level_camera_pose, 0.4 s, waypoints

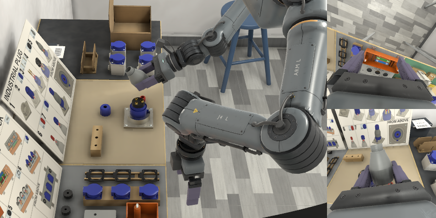R -46 1150 1440, -86 49 -13, -17 -3 99, 57. L 96 1058 902, 0 100 0, 21 0 -98, 94. Base. Camera 1271, 2 66 75, 100 -3 0
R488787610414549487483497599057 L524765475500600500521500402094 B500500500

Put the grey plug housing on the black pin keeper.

R488787598401500488488499599047
